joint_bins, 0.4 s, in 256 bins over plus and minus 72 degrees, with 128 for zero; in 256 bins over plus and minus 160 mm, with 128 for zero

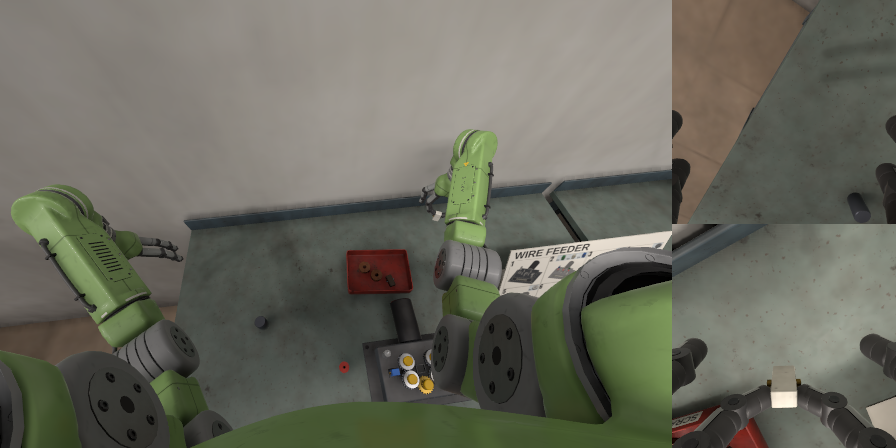R joints 24 10 49 44 134 128 -135, 536 -404 137, 0 0 -100, -42 -91 0, 99, tips 18 -57 147, 18 57 147, -18 14 146, -18 -15 146. L joints 34 -20 81 51 120 148 -155, 419 422 206, 0 0 -100, 49 -87 0, 126, tips 18 74 147, 18 -74 147, -18 -74 147, -18 74 147. Torso joints 843. Base. Head -8 58. Camera 102 -10 825, 52 -7 -85, -14 -99 0

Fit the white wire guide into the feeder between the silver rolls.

115 112 141 136 122 137 124 201 128 128 128 128 128 128 128 128 128 128 128 128 128 128 128 128 128 128 128 255 128 128 128 128 128 128 128 128 128 128 128 128 128 128 128 128 128 128
